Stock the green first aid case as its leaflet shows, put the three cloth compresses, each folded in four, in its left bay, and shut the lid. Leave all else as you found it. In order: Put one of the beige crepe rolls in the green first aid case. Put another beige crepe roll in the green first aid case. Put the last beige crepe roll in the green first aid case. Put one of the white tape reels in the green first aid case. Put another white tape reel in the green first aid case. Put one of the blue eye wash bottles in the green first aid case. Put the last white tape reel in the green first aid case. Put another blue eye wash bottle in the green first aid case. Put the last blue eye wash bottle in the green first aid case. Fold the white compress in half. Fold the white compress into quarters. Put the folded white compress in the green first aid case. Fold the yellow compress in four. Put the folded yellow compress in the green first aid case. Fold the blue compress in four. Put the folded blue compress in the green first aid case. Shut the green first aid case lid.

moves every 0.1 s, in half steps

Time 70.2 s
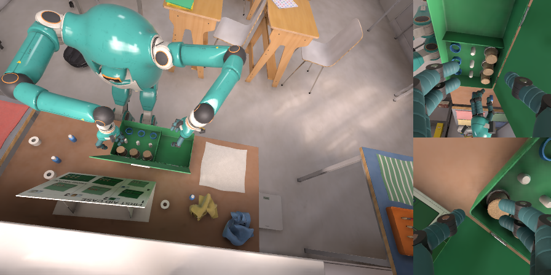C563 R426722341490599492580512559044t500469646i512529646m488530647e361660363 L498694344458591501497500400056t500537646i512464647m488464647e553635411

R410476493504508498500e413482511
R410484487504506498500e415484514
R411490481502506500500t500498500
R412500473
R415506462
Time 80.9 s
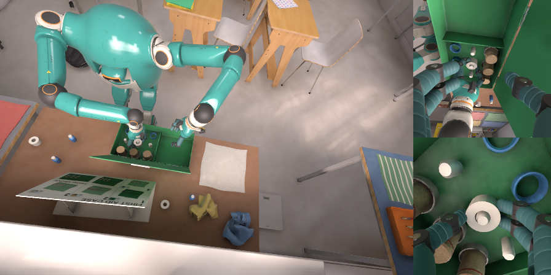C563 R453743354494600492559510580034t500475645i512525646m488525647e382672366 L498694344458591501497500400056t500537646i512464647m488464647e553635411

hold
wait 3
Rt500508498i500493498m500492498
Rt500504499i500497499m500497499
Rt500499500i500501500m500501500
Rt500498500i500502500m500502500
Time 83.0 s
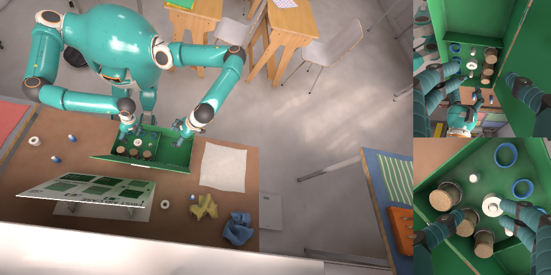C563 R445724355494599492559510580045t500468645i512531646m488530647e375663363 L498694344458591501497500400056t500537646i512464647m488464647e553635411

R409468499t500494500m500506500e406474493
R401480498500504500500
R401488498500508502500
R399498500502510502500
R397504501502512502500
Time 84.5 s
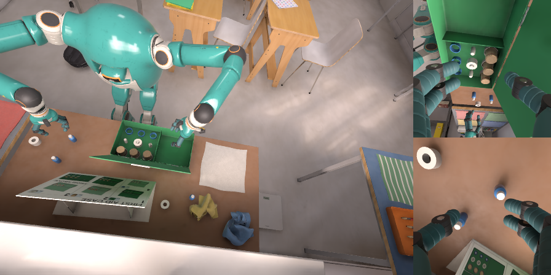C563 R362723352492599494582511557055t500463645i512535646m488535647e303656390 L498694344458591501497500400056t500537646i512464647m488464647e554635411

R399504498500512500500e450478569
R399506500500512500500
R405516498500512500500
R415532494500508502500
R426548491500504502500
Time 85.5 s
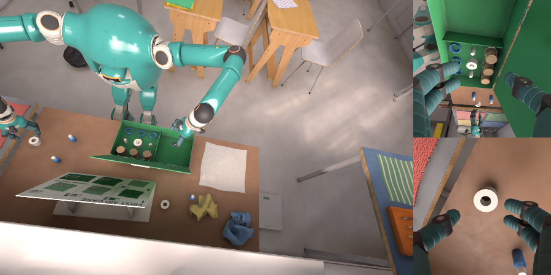C563 R328737349491599495587511549055t500463645i512535646m488535647e290656409 L498694344458591501497500400056t500537646i512464647m488464647e554635411

hold
hold
R500504500
R500510500500502500500
R500522498
R500530498
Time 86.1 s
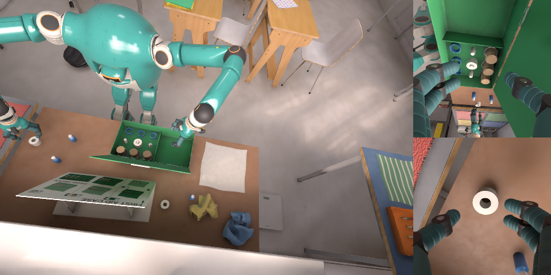C563 R328740349491599495587511548055t500463645i512535646m488535647e290658409 L498694344458591501497500400056t500537646i512464647m488464647e554635411

R500536498
R500538500
R500536500
R500532500
R500524500
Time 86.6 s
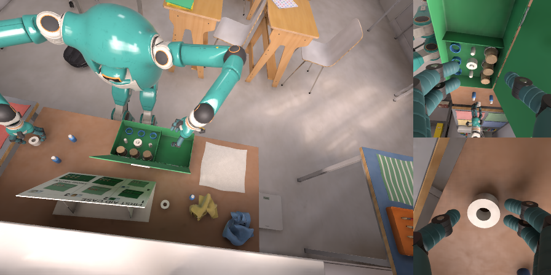C563 R329750349491599495587511548055t500463645i512535646m488535647e291662407 L498694344458591501497500400056t500537646i512464647m488464647e554635411

R500514500
R500506500
Re501494496
hold
hold
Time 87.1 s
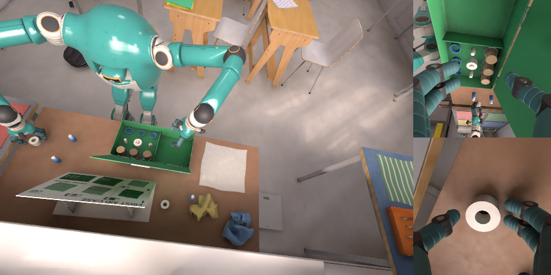C563 R329751349491599495587511548055t500463645i512535646m488535647e291663406 L498694344458591501497500400056t500537646i512464647m488464647e553635411

Rt500504500i500496500m500496500
Rt500505500i500495500m500495500
Rt500505500m500495500
Rt500505500i500495500m500495500
Rt500505500i500495500m500495500
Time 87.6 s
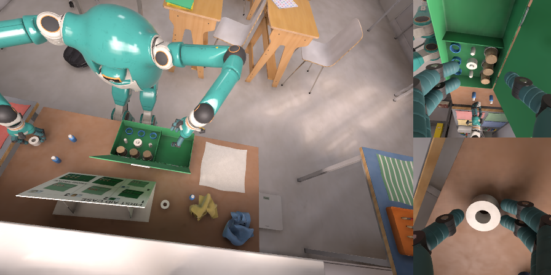C563 R329751349491599495587511548043t500469645i512530646m488529647e291662406 L498694344458591501497500400056t500537646i512464647m488464647e553635411

Rt500505500m500495500
Rt500505500i500496500m500495500
Rt500505500i500496500m500495500
Rt500499500i500496500m500499500
Rt500503499i500499500m500497499
Rt500508498i500496499m500494498
Rt500513496i500494498m500491497
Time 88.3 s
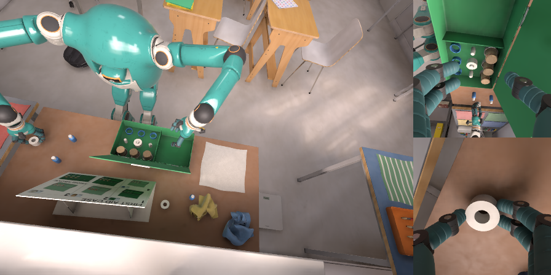C563 R329751349491599495587511548036t500473646i512526647m488525647e291662406 L498694344458591501497500400056t500537646i512464647m488464647e553635411

Ri500493498
Ri500492498m500491498
Rt500511497
Rm500490498
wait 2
R500488500
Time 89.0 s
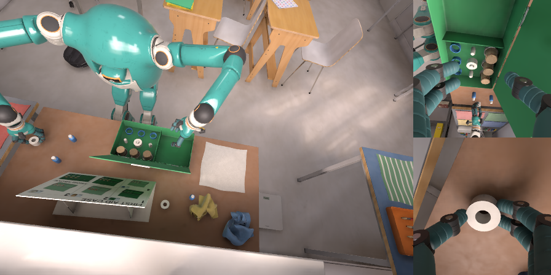C563 R329751349491599495587511548034t500474645i512526646m488525647e291662406 L498694344458591501497500400056t500537646i512464647m488464647e553635411

R502472500
R504450500
R512432499500498500500
R532430500500494500500
R555440501500490500500
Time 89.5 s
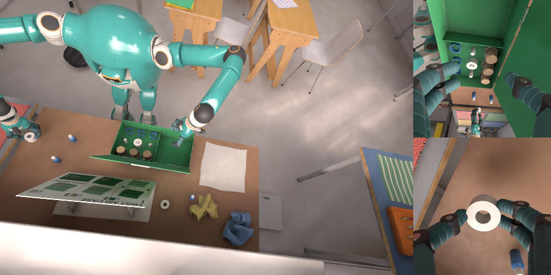C563 R332737349491599494586511549034t500475645i512526646m488525647e291657407 L498694344458591501497500400056t500537646i512464647m488464647e553635411

R575452503502488500500
R587458501502486500500
R591462503500484500500e532492450
R593464503500484500500
R595470504500486500500
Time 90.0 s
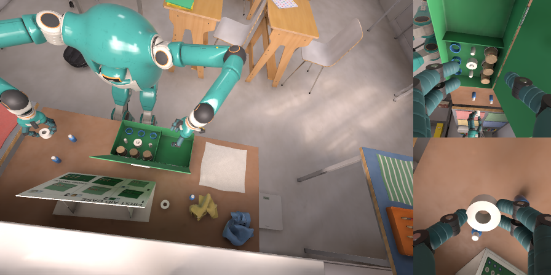C563 R355725350491599493579511561034t500475645i512526646m488525647e298655395 L498694344458591501497500400056t500537646i512464647m488464647e553635411

R595480506502486500500
R597486506500486498500
R597494506500488498500
R597496506500488500500e571504439
R599496506500488500500e576500442
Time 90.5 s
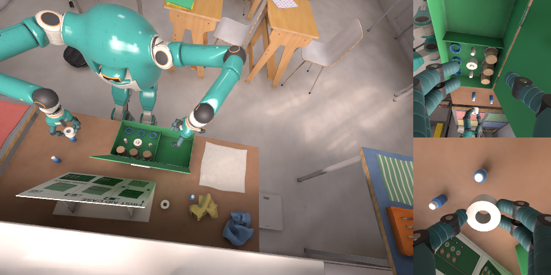C563 R381722353492599492570511570034t500475645i512526646m488525647e314657379 L498694344458591501497500400056t500537646i512464647m488464647e553635411

R600496508500488500500
R600496508500488498500
R600498508500486498500
R598498508500488500500
R597500506500490500500
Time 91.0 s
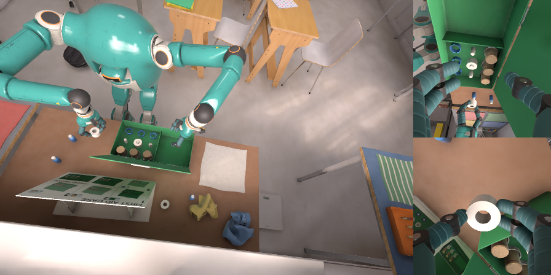C563 R409721355493599492562511578034t500475645i512526646m488525647e338659367 L498694344458591501497500400056t500537646i512464647m488464647e553635411

R597504504500492498500e592500477
R595510500
R589518499
R570536499
R548548498
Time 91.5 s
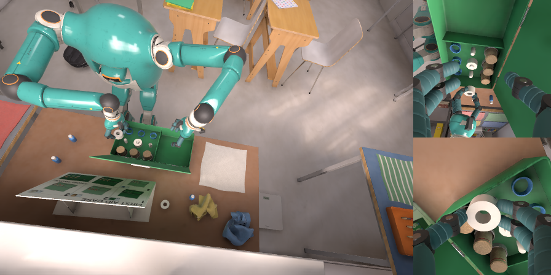C563 R433725356494599492559511580034t500475645i512526646m488525647e362662363 L498694344458591501497500400056t500537646i512464647m488464647e554635411

R524544499
R508532501
R502516502
hold
hold
hold
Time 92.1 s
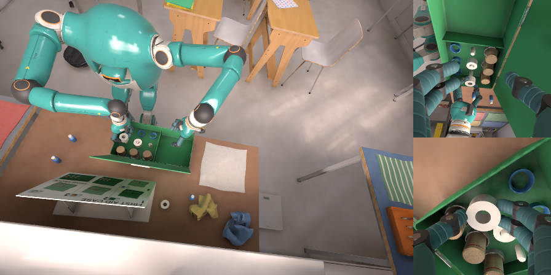C563 R436733356494599491559510580034t500475645i512526646m488525647e365666363 L498694344458591501497500400056t500537646i512464647m488464647e554635411

R500502500
R500504500
R500506500
R500510500
R500512500
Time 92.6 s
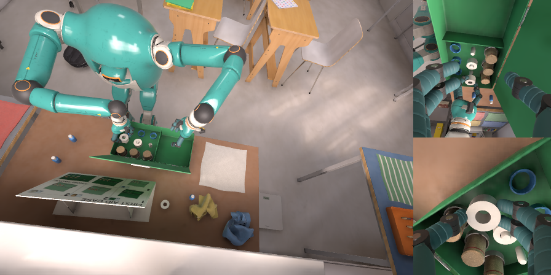C563 R436734356494599491559510580034t500475645i512526646m488525647e365667363 L498694344458591501497500400056t500537646i512464647m488464647e554635411

R500512500
R500510500
R500510500
R500512500
R500512500
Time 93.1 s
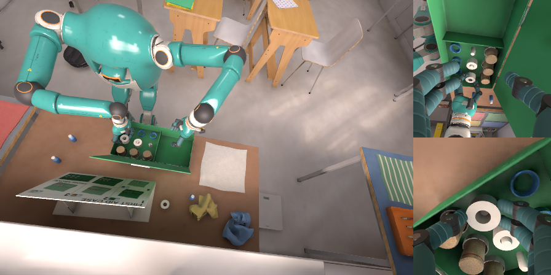C563 R436738356494599491559510580034t500475645i512526646m488525647e365669363 L498694344458591501497500400056t500537646i512464647m488464647e554635411

R500510500
R500510500
R500512500
R500512500500498502500
R500512500
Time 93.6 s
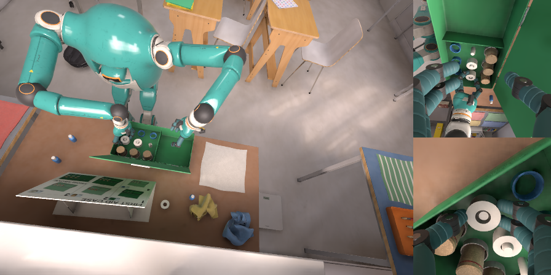C563 R437740356494599492558511581034t500475645i512526646m488525647e366671363 L498694344458591501497500400056t500537646i512464647m488464647e554635411

R500512500
R500512500
R500510500
R500506500
R500500500
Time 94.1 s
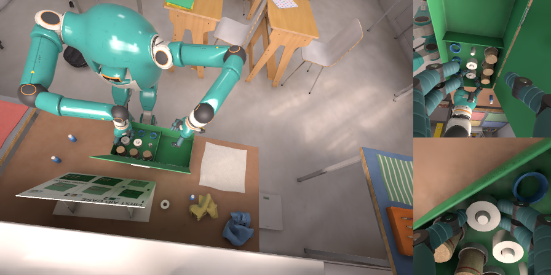C563 R437743356494599491558511581034t500474645i512525646m488525647e366672364 L498694344458591501497500400056t500537646i512464647m488464647e554635411

hold
hold
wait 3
Rt500510498
Rt500505499i500496499m500495499
Rt500500499i500501500m500501500
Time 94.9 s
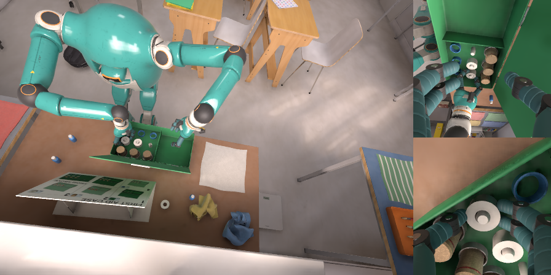C563 R437743356494599492558511581035t500474645i512526646m488525647e366672364 L498694344458591501497500400056t500537646i512464647m488464647e554635411

Rt500499500i500502500m500502500
Rt500498500i500503500m500503500
hold
Ri500501500
Rm500501500
Rt500499500
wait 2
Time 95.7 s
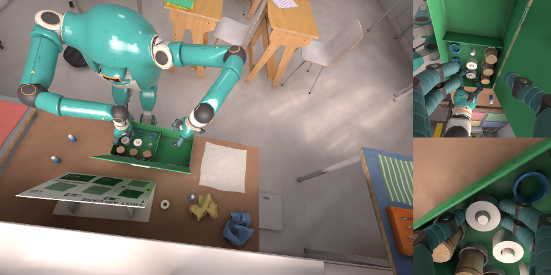C563 R437743356494599491558511581041t500471645i512529646m488529647e366672364 L498694344458591501497500400056t500537646i512464647m488464647e554635411

R500488500
R500472500
R500446502
R496428500
R475430495
